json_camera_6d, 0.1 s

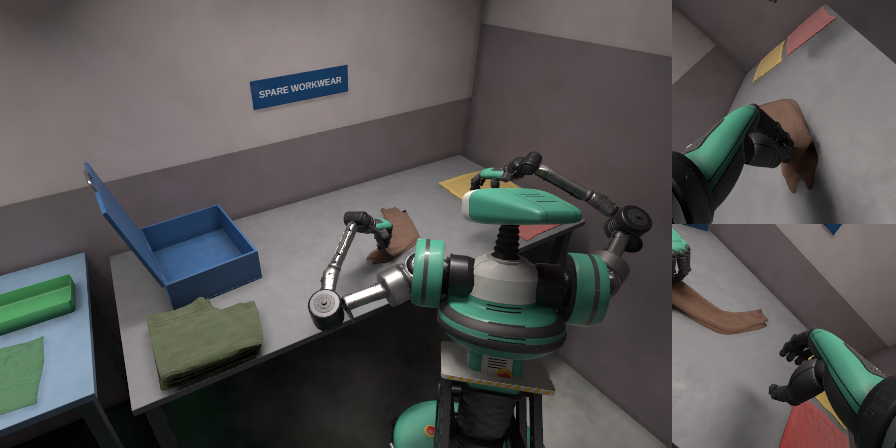R 523 -102 1578, -10 74 67, -66 -55 51, 48, tips 15 15 125, 21 79 126, 4 78 126, -13 79 121, -27 81 109. L 176 74 1583, 15 73 66, -69 56 -47, 0, tips 14 -39 125, 21 -49 125, 3 -48 126, -12 -47 121, -28 -49 110. Base. Camera 1003, -4 -84 -55
{"right": {"position": [0.523, -0.102, 1.578], "rotation": [-0.749, 0.389, -0.537, -0.655, -0.554, 0.513], "gripper": 0.048, "thumb": [0.015, 0.015, 0.125], "index": [0.021, 0.079, 0.126], "middle": [0.004, 0.078, 0.126], "ring": [-0.013, 0.079, 0.121], "little": [-0.027, 0.081, 0.109]}, "left": {"position": [0.176, 0.074, 1.583], "rotation": [0.712, 0.385, -0.586, -0.686, 0.559, -0.466], "gripper": 0.000, "thumb": [0.014, -0.039, 0.125], "index": [0.021, -0.049, 0.125], "middle": [0.003, -0.048, 0.126], "ring": [-0.012, -0.047, 0.121], "little": [-0.028, -0.049, 0.110]}, "base": [0.000, 0.000, 0.000]}

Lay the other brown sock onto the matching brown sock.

{"right": {"position": [0.524, -0.103, 1.578], "rotation": [-0.749, 0.389, -0.537, -0.655, -0.554, 0.513], "gripper": 0.048, "thumb": [0.015, 0.015, 0.125], "index": [0.021, 0.079, 0.126], "middle": [0.004, 0.078, 0.126], "ring": [-0.013, 0.079, 0.121], "little": [-0.027, 0.081, 0.109]}, "left": {"position": [0.167, 0.086, 1.590], "rotation": [0.708, 0.393, -0.587, -0.695, 0.536, -0.479], "gripper": 0.001, "thumb": [0.019, -0.073, 0.107], "index": [0.019, -0.031, 0.116], "middle": [0.005, -0.038, 0.121], "ring": [-0.012, -0.048, 0.121], "little": [-0.028, -0.050, 0.110]}, "base": [0.000, 0.000, 0.000]}
